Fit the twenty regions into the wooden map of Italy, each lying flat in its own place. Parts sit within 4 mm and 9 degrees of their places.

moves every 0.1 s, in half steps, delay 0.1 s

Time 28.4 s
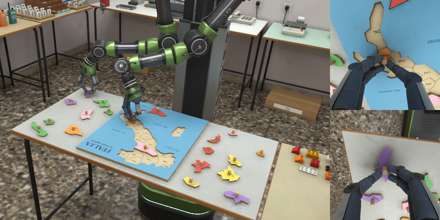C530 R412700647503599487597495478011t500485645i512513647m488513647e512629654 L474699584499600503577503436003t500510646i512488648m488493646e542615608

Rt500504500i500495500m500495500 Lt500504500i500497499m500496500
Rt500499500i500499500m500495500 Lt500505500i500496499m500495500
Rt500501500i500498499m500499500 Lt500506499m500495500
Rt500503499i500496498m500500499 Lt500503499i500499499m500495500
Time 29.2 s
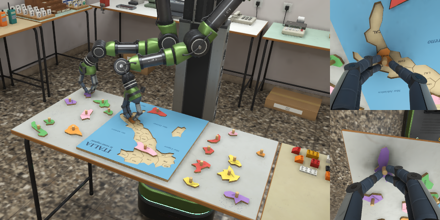C530 R412700647503599487597495478004t500488646i512511647m488506646e512629654 L474699584499600503577503436016t500517645i512484647m488485647e542615608

R502456499 L504456500
R507442492502502499500 L512454492500502500500
R513440480 L522462481501504502500
R526450461505506496500 L541476460499506503500
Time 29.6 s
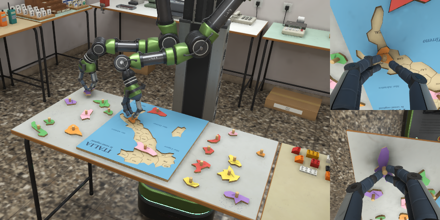C530 R412695646503599488597495477004t500488646i512511647m488506646e513629655 L475694584498600503577503436016t500517645i512484647m488484647e545616608

R537460442505508493500 L559482443499508503500
R548472424507512492500 L578486422499512503500
R558480412507512492500 L590488410497514504500
R566486406508514494500 L598490404497516504500
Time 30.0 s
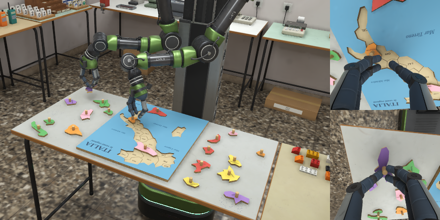C530 R417688639505599490596492473004t500488646i512511647m488506646e515628659 L482691575497600503574504433016t500517645i512484647m488484647e554621607

R572490405508514494500 L602490399495516504500
R575492408508514494500 L602492399495516504500
R579494411506514495500 L602494399495516504500
R583496415505514496500 L602496399497516504500
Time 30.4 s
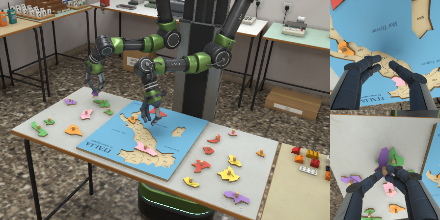C530 R427686623508600495593491466004t500488646i512511647m488506646e512628667 L498689559495600502567505426016t500517645i512484647m488484647e568627606

R588498420504514498500 L604498399497516504500
R594498428502514499500 L604500399495516504500
R602500435500516500500 L602502399495516504500
R608502448497516499500 L602502399495516504500
